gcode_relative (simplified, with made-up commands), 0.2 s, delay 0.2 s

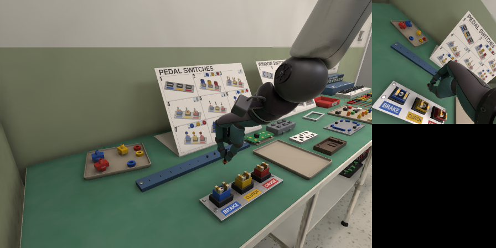R 412 -220 85, 8 -4 -100, 92 -38 8, 0, tips 15 38 124, 17 55 125, 6 44 67, -10 41 60, -21 40 54. Base. Camera 265 191 330, 50 -78 -36, -84 -54 0

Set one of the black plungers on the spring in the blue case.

G91 G1 X-5.6 Y16.3 Z-1.6
